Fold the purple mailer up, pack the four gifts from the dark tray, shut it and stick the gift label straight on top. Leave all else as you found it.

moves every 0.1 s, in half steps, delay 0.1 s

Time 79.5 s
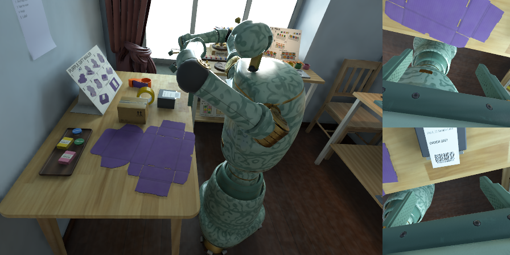C538 R504640554501600500495500600110e570578584 L512617457500600499495501600110e510557385

hold
hold
hold
hold
hold
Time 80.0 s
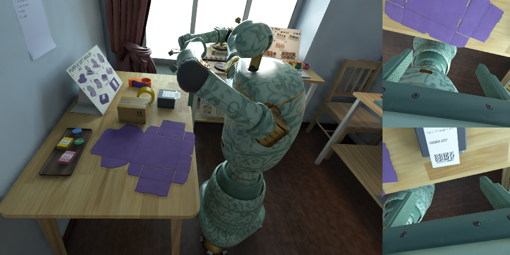C538 R505640554501600500495500600110e570578584 L512617457500600499495501600110e510557385

R503488499e502466494 L503488499e513472501
R503472499e503430488 L503472499e529444502
R504454500501500503500e503410483 L506456499501500503500e536430504
R503446499e503406481 L504448500e534430502
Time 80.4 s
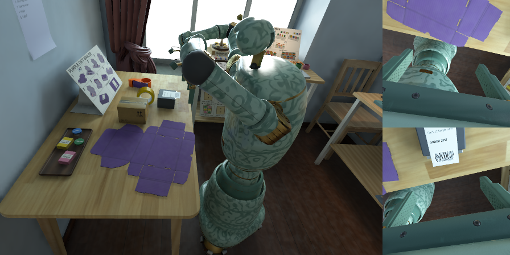C538 R505634554500600500495500600110e571565581 L513611457499600499495501600110e515547386

R500446500e500412481 L500446500e531436503
R498456499e497430486 L500456500e522448502
R498458499e498438489 L500460500e518454502
R500458500e498438489 L500460500e517456503
